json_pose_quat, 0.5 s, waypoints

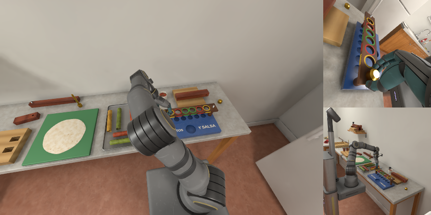R 415 66 109, 0 0 -100, -53 -85 0, 33, tips 12 16 104, 18 62 105, 4 62 105. Base. Head -10 50. Camera 16 147 630, 63 -11 -77, -17 -99 0
{"arm": {"position": [0.415, 0.066, 0.109], "rotation": [0.002, 0.961, -0.276, 0.000], "gripper": 0.033, "thumb": [0.012, 0.016, 0.104], "index": [0.018, 0.062, 0.105], "middle": [0.004, 0.062, 0.105]}, "base": [0.000, 0.000, 0.000], "head": [-0.173, 0.872]}

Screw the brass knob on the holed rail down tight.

{"arm": {"rotation": [0.002, 0.957, 0.290, 0.000], "thumb": [0.012, 0.017, 0.104]}, "base": [0.000, -0.001, 0.000], "head": [-0.171, 0.872]}
